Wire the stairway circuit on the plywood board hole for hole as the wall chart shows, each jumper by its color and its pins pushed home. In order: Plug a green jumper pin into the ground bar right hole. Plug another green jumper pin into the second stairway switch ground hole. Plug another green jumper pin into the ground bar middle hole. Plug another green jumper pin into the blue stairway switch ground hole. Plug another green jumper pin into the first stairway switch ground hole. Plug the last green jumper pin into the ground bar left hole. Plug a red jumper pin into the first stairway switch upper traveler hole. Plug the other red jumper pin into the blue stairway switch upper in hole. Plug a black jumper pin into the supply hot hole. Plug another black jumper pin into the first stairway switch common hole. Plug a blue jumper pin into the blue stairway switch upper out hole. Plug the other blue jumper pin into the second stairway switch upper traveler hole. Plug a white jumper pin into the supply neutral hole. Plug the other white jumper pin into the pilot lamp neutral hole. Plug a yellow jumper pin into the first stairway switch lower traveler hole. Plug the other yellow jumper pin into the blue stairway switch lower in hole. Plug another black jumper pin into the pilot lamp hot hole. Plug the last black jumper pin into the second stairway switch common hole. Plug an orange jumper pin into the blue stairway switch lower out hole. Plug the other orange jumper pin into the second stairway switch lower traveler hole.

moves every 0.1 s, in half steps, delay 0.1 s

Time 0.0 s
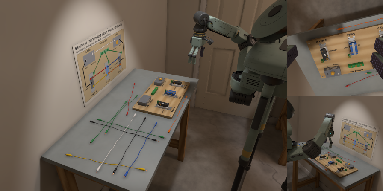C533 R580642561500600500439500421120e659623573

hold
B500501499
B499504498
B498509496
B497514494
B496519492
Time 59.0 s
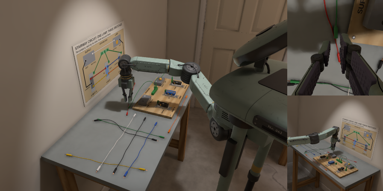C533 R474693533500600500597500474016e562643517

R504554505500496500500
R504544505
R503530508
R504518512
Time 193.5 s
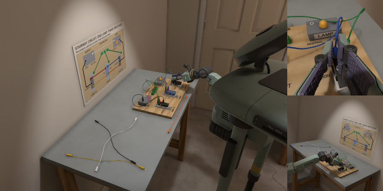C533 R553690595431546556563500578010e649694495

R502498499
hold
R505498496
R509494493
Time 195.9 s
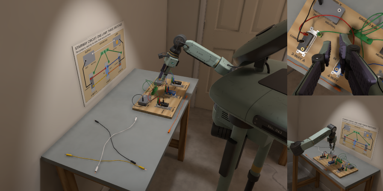C533 R524665548464593492476499597014e617647517

R427502417505448483500
R427502417508448484500e419458507
R429504419510446487500e420456502
R431508422511446489500
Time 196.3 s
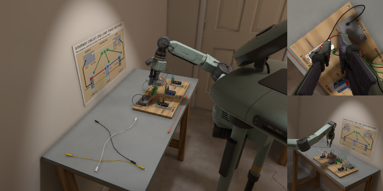C533 R509666531480597486441500581014e600639519

R437526430511448489500
R442542436513448490500
R447562442514448492500
R453574450515448493500
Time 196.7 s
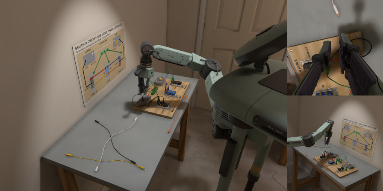C533 R496672516493599490415500552014e585640520

R461576457513452494500
R468566466512462496500
R477548475509472498500
R485530484507482499500
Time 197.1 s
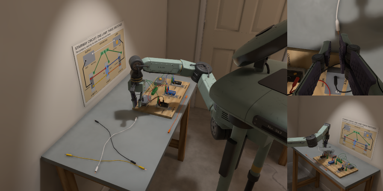C533 R488687508500600498403500523014e576644520

R492514493503490500500
R498504497
hold
hold
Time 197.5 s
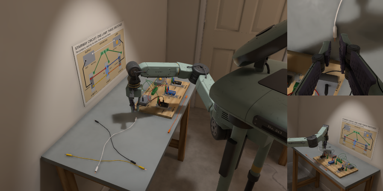C533 R487690506500600500401500516014e574645520

R499508496
R498518491
R498534484500502500500
R497546477
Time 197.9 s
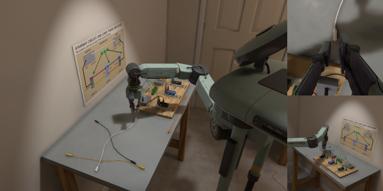C533 R486694504500600500401500517014e574646521

R497550477
R498544484
R499534493
R499526496
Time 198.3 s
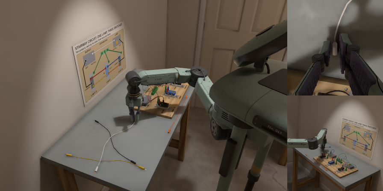C533 R486703501500600500401500517014e573650521

R500516500
R500508500
R500504500
hold
R500504500500500500493
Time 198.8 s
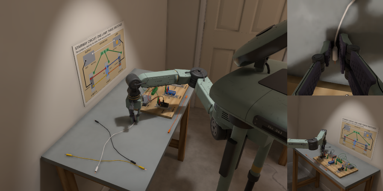C533 R486705500500600500401500517014e573651521

R500504500500500500493
R500504500500500500493
R498502501500500500491
hold
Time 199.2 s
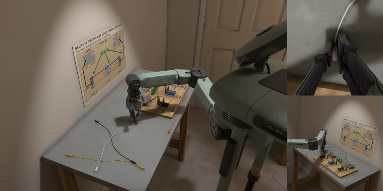C533 R486705500500600500402500517008e573651521

hold
hold
R500492500
R500480500
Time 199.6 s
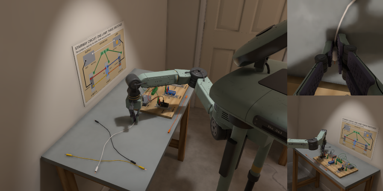C533 R486705500500600500401500517007e573651521

R500464500
R500456500
R500460500
R500472500
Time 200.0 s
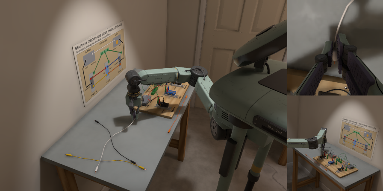C533 R486697500500600500402500517007e573647521

R500486500
hold
hold
hold
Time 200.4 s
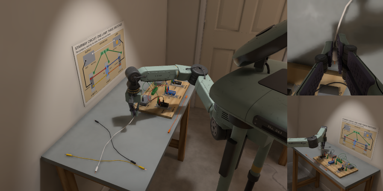C533 R486695500500600500401500517007e573646520

R498488497498504501500
R497472492496508501500
R494450487493514501500
R491430479488518501500
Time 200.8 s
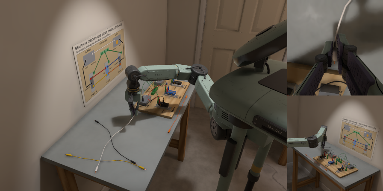C533 R485691500499600498402500521007e573644520

R488410471484524505500
R487398467481528508500
R484392464478530507500
R483396462476528509500
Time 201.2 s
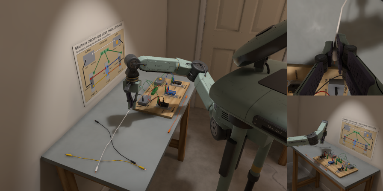C533 R483672493494599487408499538007e571637517

R482394461476530509500
R482396461477530510500
R482394461476530511500
R483396462476528511500
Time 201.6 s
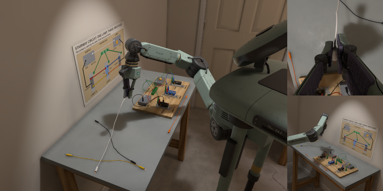C533 R479649485483595473418502557007e570630514

R482394461476530511500
R482396461479530512500
R482394461479530512500e486478486
R483396462479530512500e482484486
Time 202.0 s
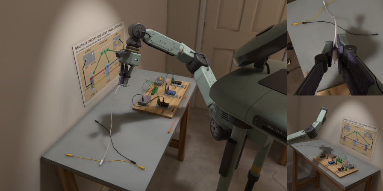C533 R475627477469588463432506573007e568623511

R483404472481530512500e479490489
R489412486485530510500e490484487
R499432511486532511500e509490498
R508458537487532510500e520512512
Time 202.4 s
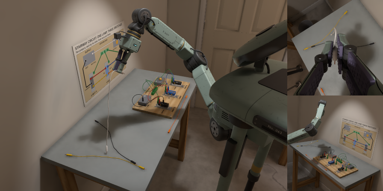C533 R473607472454580461449512585007e567620508

R518494565490532510500e539534530
R523524581492530509500
R526550581495530509500
R526568579495532509500
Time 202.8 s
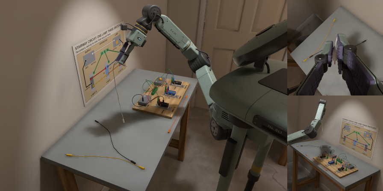C533 R476606484442574467466515593007e574625513

R524580575497532510500
R522582574501530507500
R525584574503530508500
R524584573503530508500
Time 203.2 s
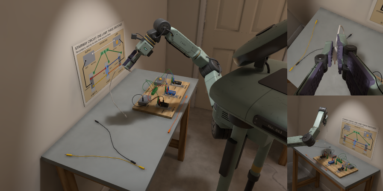C533 R482624502430569482490515598007e595642521

R525584574505532509500
R525584574506532508500
R525582574507532509500
R524582573507530509500e559558491
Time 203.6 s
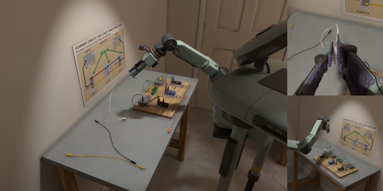C533 R487641517423564502511511599007e611654520

R525584574510530510500e553562489
R524582573510530510500
R526580571510530510500
R527580573512530509500
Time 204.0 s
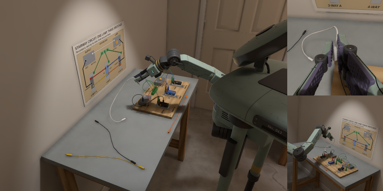C533 R492659533421557523532506595007e622667518

R526578571513530510500
R523576568513528510500
R519568556511522507500
R515560542507516505500
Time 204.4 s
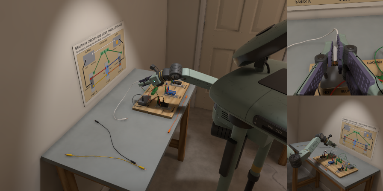C533 R497675547424549543550501587007e628680514

R510546525504510502500
R504536512501506502500
R501524504
R500516500
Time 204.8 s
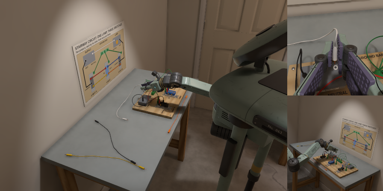C533 R499684552426546549556500583007e629687511

hold
hold
hold
hold
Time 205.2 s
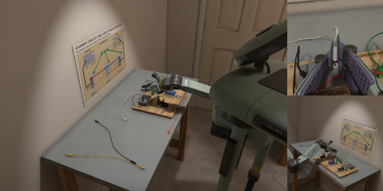C533 R499686552426546549556500583007e629688511

hold
hold
hold
hold
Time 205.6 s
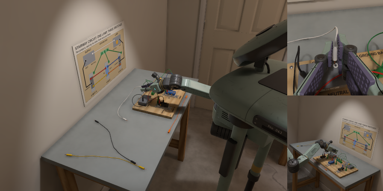C533 R499685552426546549556500583007e629688511

hold
hold
hold
hold
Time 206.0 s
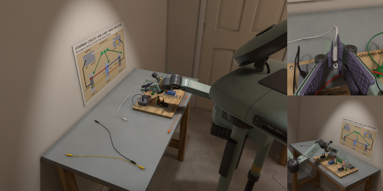C533 R499685552426546549556500583007e629688511

R501504502
R504508502
R502512503
R497512502
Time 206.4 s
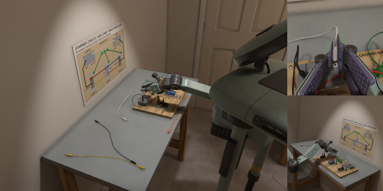C533 R499686552426546549556500583007e629688511

R495510504
R497508502
R498506501
hold
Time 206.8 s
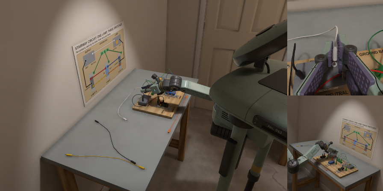C533 R499689553426546549556500583007e628690511

R498504501
hold
hold
hold
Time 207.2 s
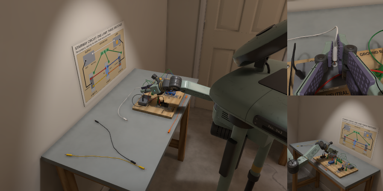C533 R499689553426546549556500583007e628690511

hold
hold
hold
hold
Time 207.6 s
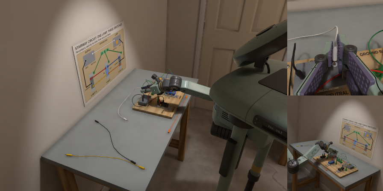C533 R499689553426546549556500583007e628690511

hold
hold
hold
hold
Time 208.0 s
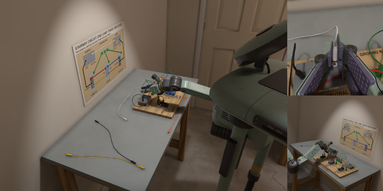C533 R499689553426546549556500583007e628690511

R502506499
R505506496
R506504495
R509504493
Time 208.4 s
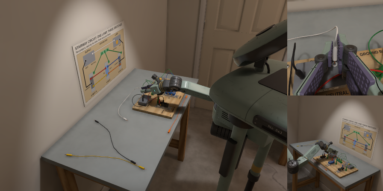C533 R499689553426545550556500583007e629691510

R511504491
R511506491
R509506493498500497500
R509508493
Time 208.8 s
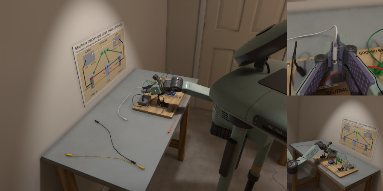C533 R500688552426545550556500583007e630691509

R508512494
R505516496
R503520498
R502526499
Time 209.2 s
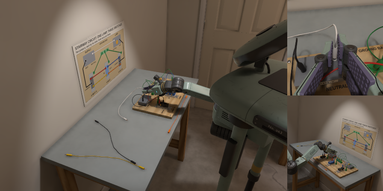C533 R501689551426544550556500583007e631692508

R500528500
R498528501
hold
hold
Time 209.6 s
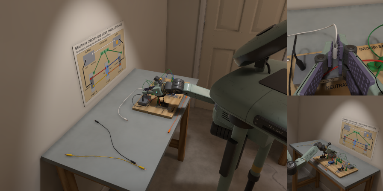C533 R501690551425544550556500583007e631693508

R498520501
hold
hold
hold
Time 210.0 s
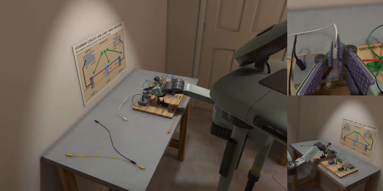C533 R501690551425544550556500583007e631693508

hold
hold
hold
hold
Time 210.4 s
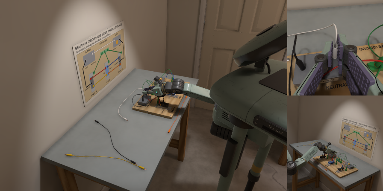C533 R501690551425544550556500583007e631693508

hold
hold
hold
hold
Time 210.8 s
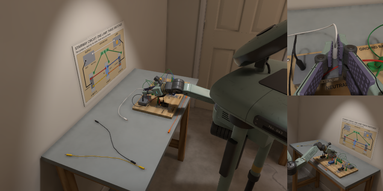C533 R501690551425544550556500583007e631693508

hold
hold
hold
hold
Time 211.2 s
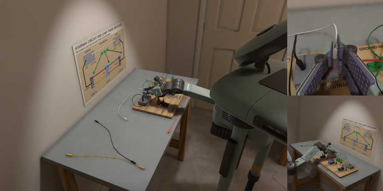C533 R501690551425544550556500583007e631693508

R500512500
R500504500496500495510e502482506
R500502500496500495506
hold
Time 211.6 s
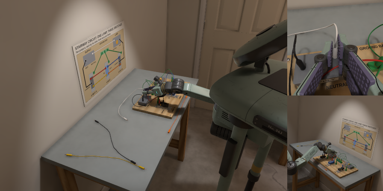C533 R501691551426546550556500583012e632691509

hold
R502498499
R506498498
R511494494
